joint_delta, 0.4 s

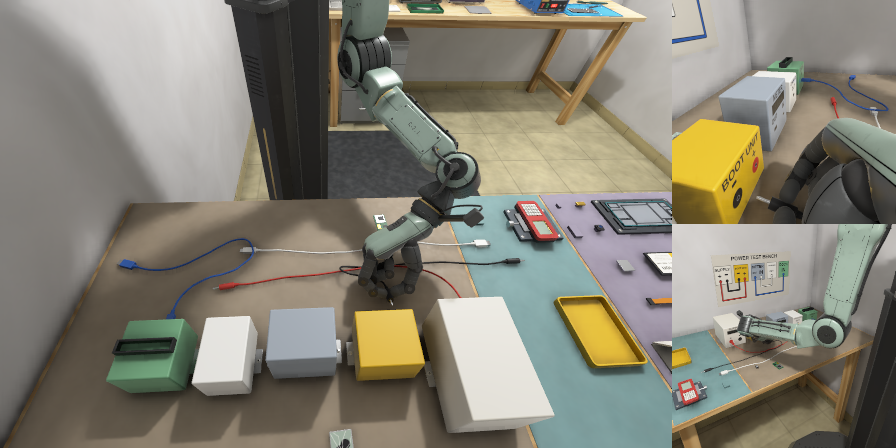R joints 28 0 83 -51 -78 140, 398 -379 25, 33 -49 -80, -83 -56 0, 0, tips 21 43 129, 25 67 131, 8 54 76, -14 52 68. Torso joints 729. Base. Camera 453 -673 564, -33 56 -76, 84 54 3

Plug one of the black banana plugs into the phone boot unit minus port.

R533565480583405362500t501505498i501494496m500500500r500500499 B500500500
